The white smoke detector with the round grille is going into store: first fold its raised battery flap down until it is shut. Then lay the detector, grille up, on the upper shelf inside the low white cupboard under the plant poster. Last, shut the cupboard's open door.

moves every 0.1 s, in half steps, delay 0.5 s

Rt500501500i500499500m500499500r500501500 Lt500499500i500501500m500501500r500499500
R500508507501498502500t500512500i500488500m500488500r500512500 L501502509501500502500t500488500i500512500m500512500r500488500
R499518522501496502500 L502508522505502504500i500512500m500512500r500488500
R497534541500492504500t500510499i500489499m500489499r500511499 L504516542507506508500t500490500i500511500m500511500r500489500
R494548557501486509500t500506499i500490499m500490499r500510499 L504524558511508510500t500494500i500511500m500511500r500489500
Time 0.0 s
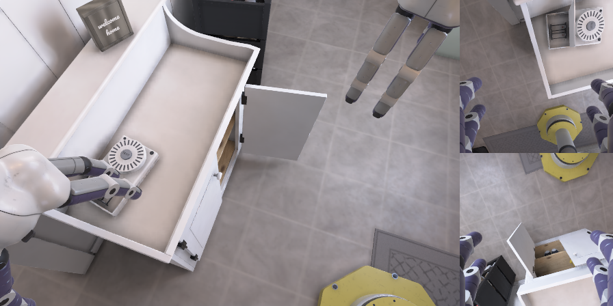C563 R587614361500600500440500420202t529383735i529616735m471616735r471384735e702552353 L434624275500600500560500580202t529617735i529383734m471383734r471617734e473547164

R494558569502484511500t500505500i500489500m500489500r500511500 L508528572514510512500t500495500i500511500m500511500r500489500
R493564574504484511500t500506500i500488500m500488500r500512500 L508532581516510516500t500494500i500511500m500511500r500489500
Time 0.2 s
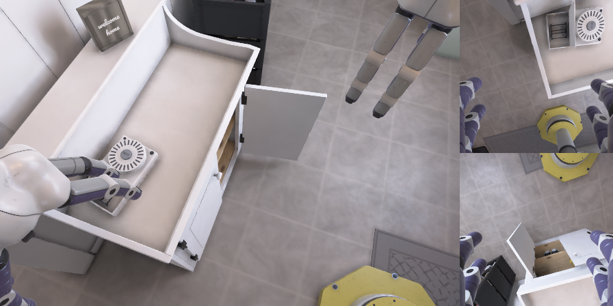C563 R586614361500600500440500420202t529384735i529615735m471615735r471385735e702552353 L433624276500600500560500580202t529616735i529384735m471384735r471616735e473547164

R491566580505482513500t500508500i500488500m500488500r500512500 L507534586519512517500t500493500i500511500m500511500r500489500
R492568581505482513500t500508500i500488500m500488500r500512500 L508534588522512517500t500492500i500511500m500511500r500489500
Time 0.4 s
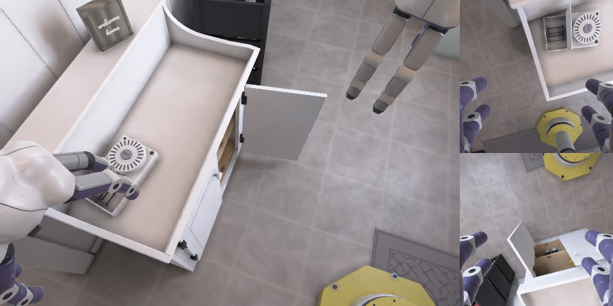C563 R586617364499600501442500419184t529395735i529605735m471605735r471395735e703553354 L434625279498600502561500579185t529605735i529395735m471395735r471605735e473547165

R494568580505482513500t500508500i500488500m500488500r500512500 L507534586522512517500t500492500i500511500m500511500r500489500
R493566579505482513500t500508500i500488500m500488500r500512500 L508534588522512517500t500492500i500511500m500511500r500489500
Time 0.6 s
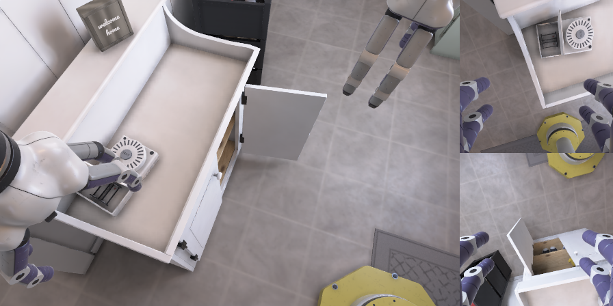C563 R585623371496600500447498415174t529399734i529599734m471599734r471401734e704557357 L434628286494600505564500577175t529602735i529401735m471401735r471599735e473547168

R491566580505484513500t500509500i500488500m500488500r500512500 L508534588521512516500t500492500i500512500m500512500r500489500
R492568581505484513500t500510500i500488500m500488500r500512500 L505534587521512516500t500491500i500512500m500512500r500488500
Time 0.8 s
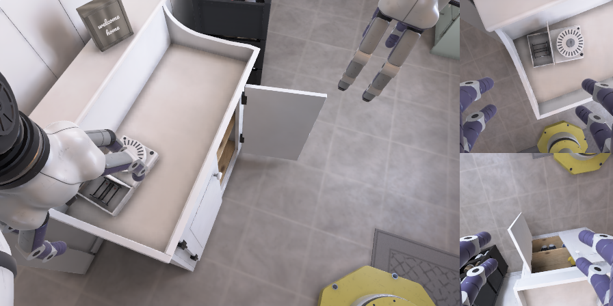C563 R584630379492600501453497412164t529402734i529592735m471591735r471409735e706563361 L435632296488599511567500574165t529598735i529407735m471407735r471592735e473546171

R491570580506482515500t500510500i500488500m500488500r500512500 L505532579521512516500t500491500i500512500m500512500r500488500
R491568580506482515500t500510500i500488500m500488500r500512500 L505526564519510512500t500490500i500512500m500512500r500488500
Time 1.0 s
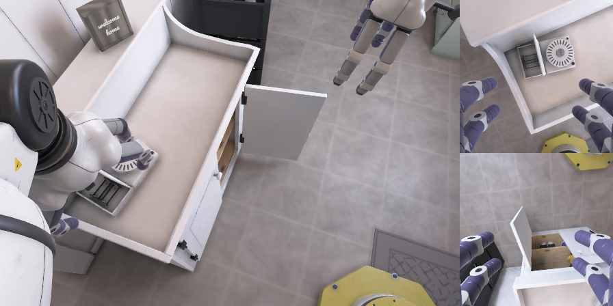C563 R583639390487599501462496408148t529409734i529582734m471582734r471418734e708572367 L435637308481596519571500571149t529591735i529416735m471416735r471584735e473546177

R493564579506484515500t500510500i500488500m500488500r500512500 L505516544514508508500t500490500i500512500m500512500r500488500
R492564581508484514500t500510500i500488500m500488500r500512500 L502510527510506506500t500490500i500512500m500512500r500488500
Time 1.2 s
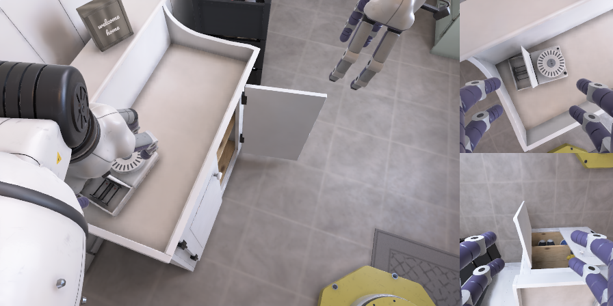C563 R582646399483599501469495405134t529415734i529575734m471575734r471425734e709578370 L436640318476594526574500568137t529586735i529423735m471423735r471577735e473546181

R492568581507484512500t500512500i500488500m500488500r500512500 L501506513t500490500i500512500m500512500r500488500
R490566578507484512500t500512500i500488500m500488500r500512500e494550510 L500502504t500489500i500512500m500512500r500488500
